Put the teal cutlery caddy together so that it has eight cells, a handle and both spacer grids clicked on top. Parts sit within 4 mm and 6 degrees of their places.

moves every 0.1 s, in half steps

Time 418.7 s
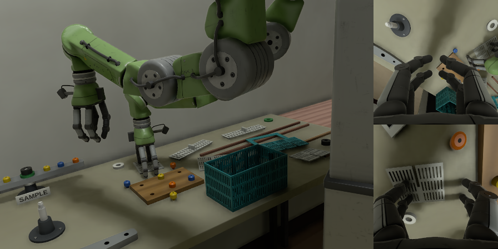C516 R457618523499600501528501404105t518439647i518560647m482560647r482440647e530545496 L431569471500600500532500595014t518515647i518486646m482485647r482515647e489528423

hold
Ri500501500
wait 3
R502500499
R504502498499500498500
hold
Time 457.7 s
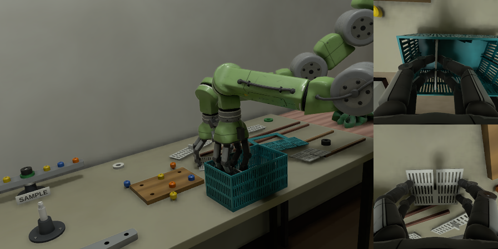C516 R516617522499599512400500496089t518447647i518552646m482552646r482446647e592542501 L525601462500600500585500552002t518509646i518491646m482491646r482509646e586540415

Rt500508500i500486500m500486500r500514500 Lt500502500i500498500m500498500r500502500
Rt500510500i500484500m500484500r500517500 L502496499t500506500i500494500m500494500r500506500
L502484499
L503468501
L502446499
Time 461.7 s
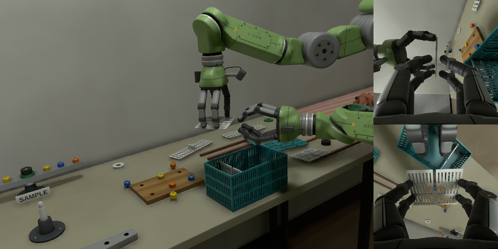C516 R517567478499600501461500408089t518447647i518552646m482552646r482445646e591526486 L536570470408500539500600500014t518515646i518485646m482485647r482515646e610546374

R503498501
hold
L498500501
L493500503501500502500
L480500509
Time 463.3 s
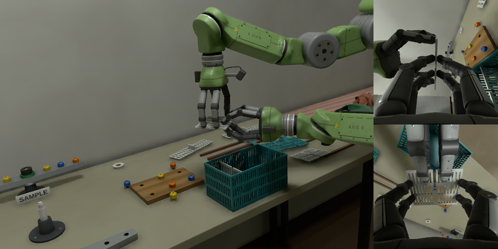C516 R517567478499600500461500408089t518447647i518552646m482552646r482445646e591526486 L525570474408500539500600500001t518509647i518492647m482492647r482509647e612549382

Rm500485500 Lt500489495i500515492m500518491r500482491
Rt500505501i500490501m500490501r500511501 Lt500483491i500521487m500524487r500475486
Rt500498500i500501501m500501501r500502501 Lt500485492r500476487
Rt500493500i500508500m500508500r500495500 Lm500522488
Rt500492500i500510500m500509500r500494500
hold
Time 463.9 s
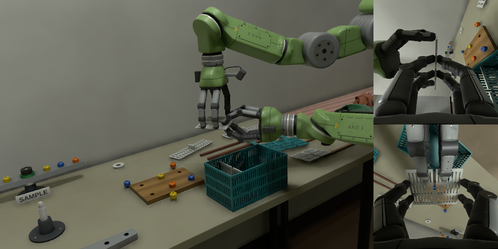C516 R517567478499600500461500408103t518440647i518559647m482559647r482441647e591526486 L525570474408500539500600500000t518507646i518493646m482493646r482507646e612549382

Ri500503500
hold
hold
Rt500501500
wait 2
R503498501
R503496501
R503492501
R503478501
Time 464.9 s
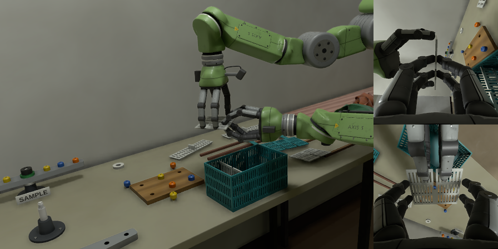C516 R517566478499600500461500408105t518440647i518561647m482560647r482440647e591526486 L525570474408500539500600500000t518507646i518493646m482493646r482507646e612549382

R503464501
R505462511499502498500
R508470529499506498500t500502500i500498500m500498500r500502500 L502498499502498499500
R517490560497514499500t500503500i500496500m500496500r500504500 L503498501502496495500
R528510588497520499500t500507500i500490501m500490501r500510501 L503498503503492488500
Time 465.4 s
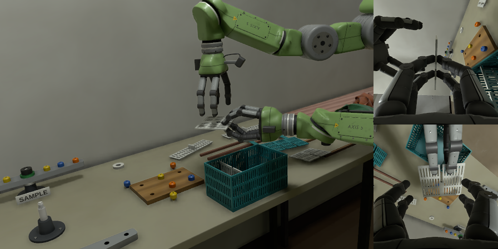C516 R518559484500600500456499410102t518441647i518559647m482559647r482441647e591522489 L525570474407501538501600501000t518507646i518493646m482493646r482507646e611549382

R540520602497522497500t500500499i500499500m500499500r500501500 L506500504507482475500
R550522605496524495500t500503501i500494501m500495501r500506501 L506500504510474463500
R558524597496526495500t500497500i500504499m500504499r500496499 L506498504509470455500
R564524586497526497500 L505496502507470451500
R572522575498526496500 L507494501506470449500
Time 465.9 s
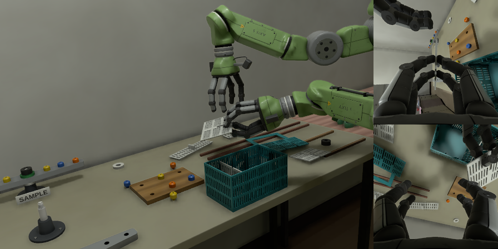C516 R531565510502600495437497422098t518443647i518556647m482556647r482444647e602527499 L526571474406530518533594512000t518507646i518493646m482493646r482507646e607546389

R579526566498526495500r500498500 L508492499508472448500
R588538557498526495500 L510488498508474448500
R595552548498524495500 L511486500507476447500
R605560539497524493500 L513484499509478446500
R609560529497524493500 L514482496509480446500
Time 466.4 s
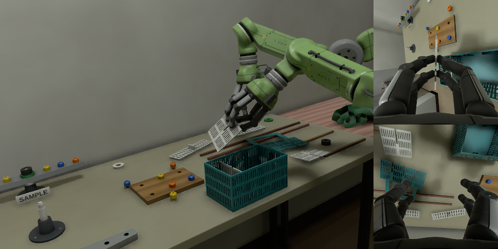C516 R555576524504600491421498439100t518442647i518558646m482558647r482442647e621536501 L529570474429570502568568529000t518507646i518493646m482493646r482507646e603540402

R602544519499522494500 L514484492509480446500
R585524511500518496500 L513488490511482445500
R554512505500512496500 L513496485513482444500
R524506500 L512502484511484445500
R505502498 L512512482508486448500
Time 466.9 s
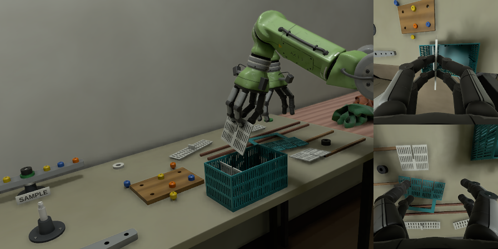C516 R574583528506599489413500451100t518442647i518558646m482558647r482442647e634540497 L534569471471596502585525546000t518507646i518493646m482493646r482507646e596532411

R501500497 L512518482509488455500
L511516486506490469500
L509508492504494483500
R504498498
L503500497499500498500
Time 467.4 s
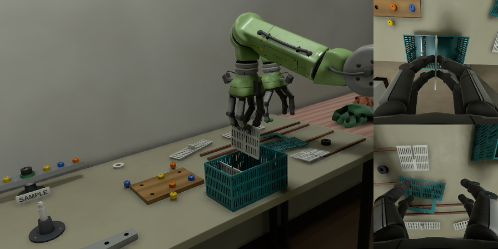C516 R573583527506599490413500451100t518442647i518558646m482558647r482442647e634540497 L536572469495600506585501553000t518507646i518493646m482493646r482507646e592530413

hold
hold
hold
hold
L501500497
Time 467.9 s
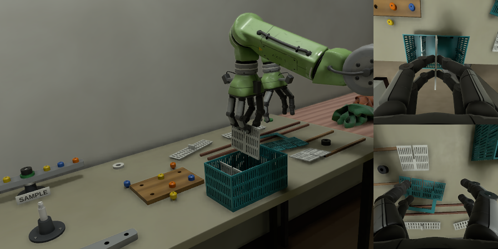C516 R573583527506599490413500451100t518442647i518558646m482558647r482442647e634540497 L536572469496600505585501553000t518507646i518493646m482493646r482507646e592530413

R501498497
hold
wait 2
L501502497
L503506497
L503508497501500497500
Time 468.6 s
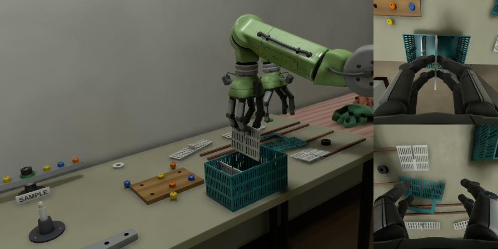C516 R573583527506599490413500451100t518442647i518558646m482558647r482442647e634540497 L536573468496600505585501553000t518507646i518493646m482493646r482507646e592530413

L504508498
L502510499
L502510499
L501510497
L503510497
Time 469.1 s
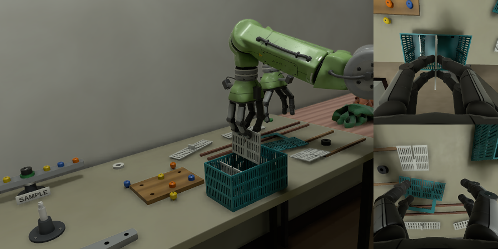C516 R573583527506599490413500451100t518442647i518558646m482558647r482442647e634540497 L536576468497600506585500553000t518507646i518493646m482493646r482507646e592532413

L505510496
L504510498498502501500
L500510500497502499500
L499510503497500497500
L499510503497500497500
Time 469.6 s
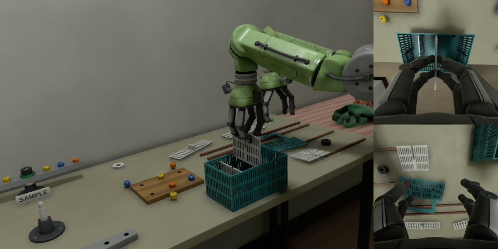C516 R573583527506599490413500451100t518442647i518558646m482558647r482442647e634540497 L536579469498600503585500552000t518507646i518493646m482493646r482507646e591532413

L499510503495500498500
L499510503495500498500
L501508502497500497500
L500510500
L499510498
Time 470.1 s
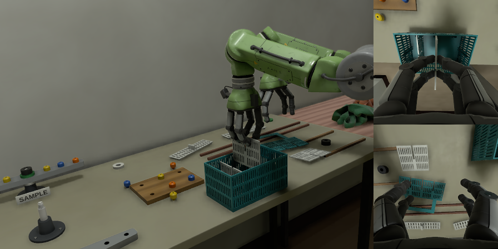C516 R573583527506599490413500451100t518442647i518558646m482558647r482442647e634540497 L536582469500600500585500552000t518507646i518493646m482493646r482507646e590532415

L501506497498500501500
hold
L502498499500500500500
hold
L502500499
L502502499
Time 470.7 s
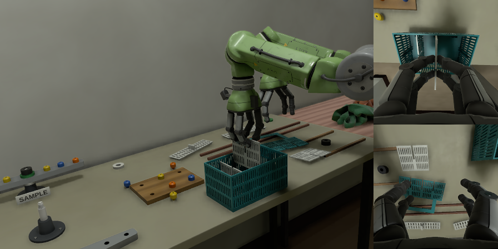C516 R573583527506599490413500451100t518442647i518558646m482558647r482442647e634540497 L536583469500600500585500552000t518507646i518493646m482493646r482507646e589533416

R503498501 L501508497
L501518497
Re500492500 L502530499
L502540499
L502546499
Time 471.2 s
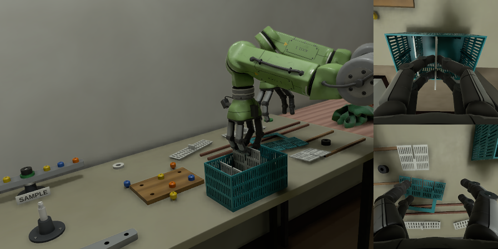C516 R573583528506599490413500451100t518442647i518558646m482558647r482442647e634539497 L536590469501600499585500552000t518507646i518493646m482493646r482507646e590535415

L501548497
L502544499
L502538499
L502530499t500489495i500516492m500517492r500482491
L501518497t500496499i500506498m500506498r500494498
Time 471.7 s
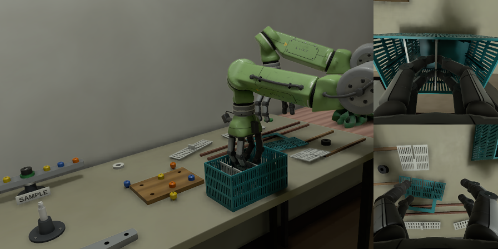C516 R573583528506599490413500451100t518442647i518558646m482558647r482442647e635539497 L536601469501600499585500552000t518507646i518493646m482493646r482507646e590540415

L501508497t500501500i500499500m500499500r500501500
Lt500501500i500499500m500499500r500501500
Lt500502499i500498499m500498499r500502499
Lt500502499i500498499m500498499r500502499
L502496499t500506500i500494500m500494500r500506500
L502484499m500494500r500506500
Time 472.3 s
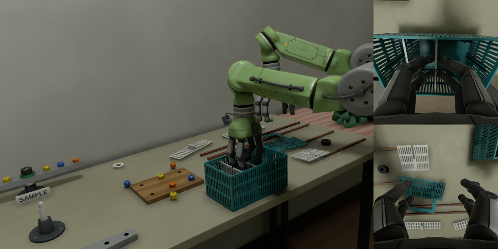C516 R573583528506599490413500451100t518442647i518558646m482558646r482442647e634539497 L536601469500600500585500552006t518511646i518489646m482489646r482511646e590540415

L502468499i500496501m500496501r500504501
L502444499m500498500r500502500
L501428497
L501424497
L502430499
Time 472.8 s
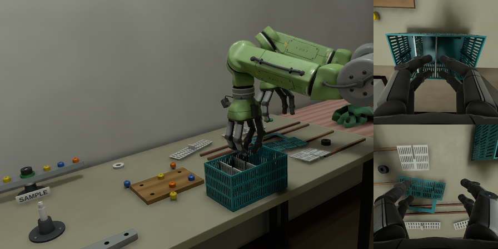C516 R574583528506599490413500451100t518442647i518558646m482558647r482442647e635539497 L536587469500600500585500552014t518515646i518485647m482485646r482515646e590535415

L502452499
L502474499
hold
L502496499
hold
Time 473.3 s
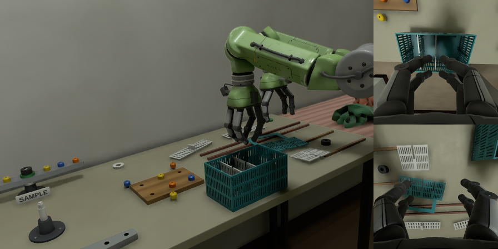C516 R573583528506599490413500451100t518442647i518558646m482558646r482442647e634539497 L536580469500600500585500552014t518515646i518485647m482485646r482515646e589531416

hold
B499500500
B491498500
B476495500
B461492500
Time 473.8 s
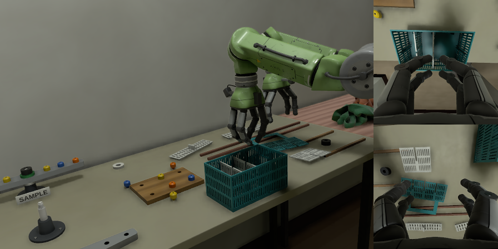C516 R578584527507599489413501451100t518442647i518558646m482558646r482442647e639539496 L540581468501600500585499552014t518515646i518485647m482485646r482515646e594531415

B452490500
B450490500
B456491500
B470494500
B487497500
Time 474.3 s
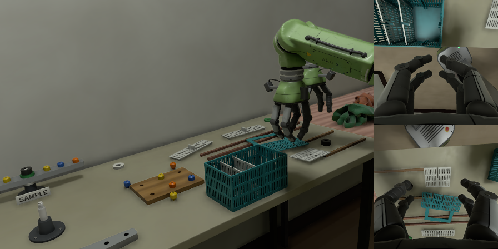C516 R604582521505599490413499451100t518442647i518558646m482558646r482442647e661539491 L567579463499600500585501552014t518515646i518485647m482485646r482515646e616531410

L477510503
hold
hold
hold
hold
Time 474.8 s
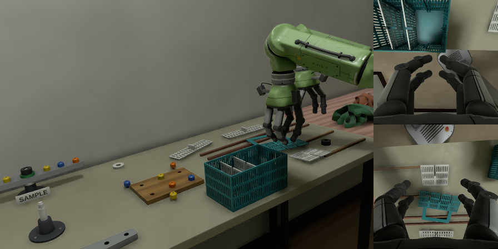C516 R600583522507599490413501451100t518442647i518558646m482558646r482442647e662539491 L562580464501600500585500552014t518515646i518485647m482485646r482515646e616531410

hold
hold
hold
hold
hold
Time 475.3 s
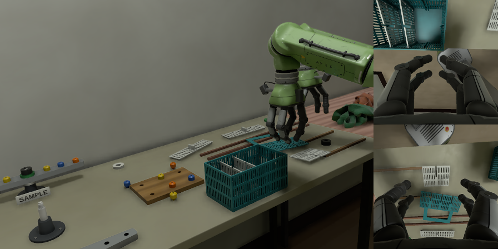C516 R601583522506599490413500451100t518442647i518558646m482558646r482442647e662539491 L563580464500600500585500552014t518515646i518485647m482485646r482515646e617531410

R497504499
R495514498
R497536497e496520502
R499560498e502524499
R500578500e505528498
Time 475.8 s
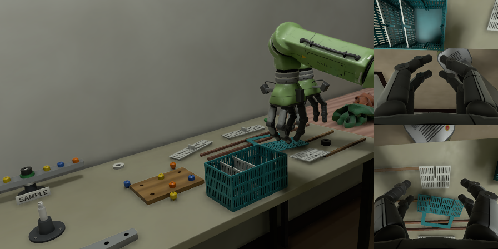C516 R600593522507599489413501451100t518442647i518558646m482558646r482442647e661543491 L563580464500600500585500552014t518515646i518485647m482485646r482515646e617532410

R498584501
R502580499
R502568499
R504548498
R503524497
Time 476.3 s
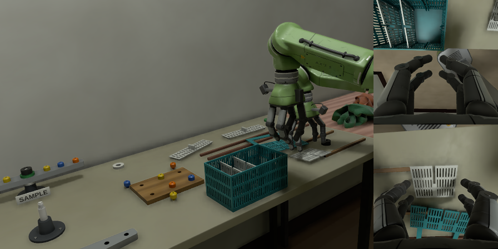C516 R600611522507599489413501451100t518442647i518558646m482558646r482442647e662550491 L563580464500600500585500552014t518515646i518485647m482485646r482515646e617533410

R501508497
hold
hold
hold
R505504498
R508512499
